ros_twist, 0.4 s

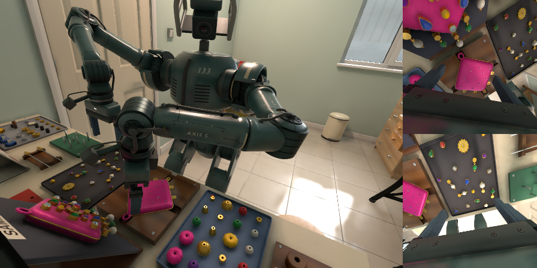R 404 -124 123, 0 0 -100, 0 -100 0, 110. L 501 105 103, -6 -23 -97, -65 -73 21, 110. Base. Camera 740 411 451, -78 -43 -46, -51 86 7

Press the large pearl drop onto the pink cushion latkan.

right_twist: {linear: {x: 0.000, y: -0.011, z: -0.014}, angular: {x: 0.00, y: 0.00, z: -0.53}}
right_gripper: {position: 0.068}
left_twist: {linear: {x: 0.001, y: 0.000, z: 0.001}, angular: {x: -0.03, y: 0.00, z: 0.04}}
left_gripper: {position: 0.069}
cmd_vel: {linear: {x: 0.000, y: 0.000}, angular: {z: 0.000}}
